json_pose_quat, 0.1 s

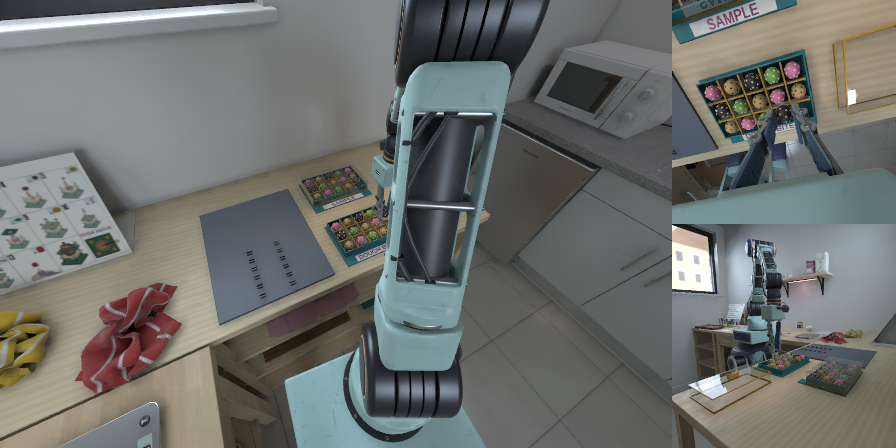R 430 -216 97, 1 -1 -100, 10 -100 1, 27. Base. Camera -7 107 626, 62 -23 -75, -35 -93 0
{"arm": {"position": [0.430, -0.216, 0.097], "rotation": [0.004, 0.999, 0.049, 0.004], "gripper": 0.027}, "base": [0.000, 0.000, 0.000]}

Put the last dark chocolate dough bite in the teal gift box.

{"arm": {"position": [0.414, -0.247, 0.087], "rotation": [0.007, 0.999, 0.050, -0.002], "gripper": 0.026}}
